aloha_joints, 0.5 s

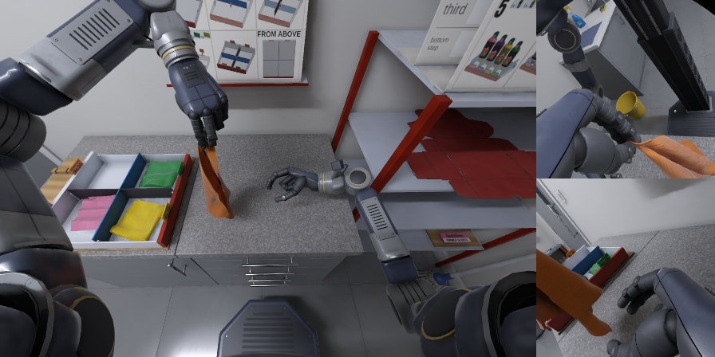R joints 50 27 -61 87 91 -70 4, 446 -19 137, -43 82 -38, 89 46 0, 39, tips 15 20 124, 23 74 125, 6 74 125, -10 40 66, -21 39 59. L joints 31 105 -77 67 142 -115 -91, 420 128 365, -5 -3 -100, 83 55 -6, 0, tips 14 -45 123, 25 -49 125, 7 -51 125, -10 -43 56, -22 -41 51. Torso joints 652. Base. Head 0 52. Camera 109 0 636, 61 0 -79, 0 -100 0
[0.548, 1.835, -1.336, 1.168, 2.477, -2.009, -1.591, 0.00, 0.014, -0.045, 0.123, 0.025, -0.049, 0.125, 0.007, -0.051, 0.125, -0.010, -0.043, 0.056, -0.022, -0.041, 0.051, 0.867, 0.479, -1.066, 1.517, 1.593, -1.225, 0.075, 0.41, 0.015, 0.020, 0.124, 0.023, 0.074, 0.125, 0.006, 0.074, 0.125, -0.010, 0.040, 0.066, -0.021, 0.039, 0.059, 0.652, 0.000, 0.000, 0.000, 0.000, 0.908]

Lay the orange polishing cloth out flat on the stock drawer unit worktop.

[0.549, 1.836, -1.336, 1.169, 2.478, -2.009, -1.591, 0.00, 0.017, -0.061, 0.116, 0.021, -0.041, 0.121, 0.005, -0.044, 0.120, -0.010, -0.044, 0.055, -0.022, -0.041, 0.051, 0.913, 0.396, -1.095, 1.593, 1.514, -1.191, 0.115, 0.40, 0.015, 0.020, 0.124, 0.023, 0.074, 0.125, 0.006, 0.074, 0.125, -0.010, 0.040, 0.066, -0.021, 0.039, 0.059, 0.652, 0.000, 0.000, 0.000, -0.001, 0.907]
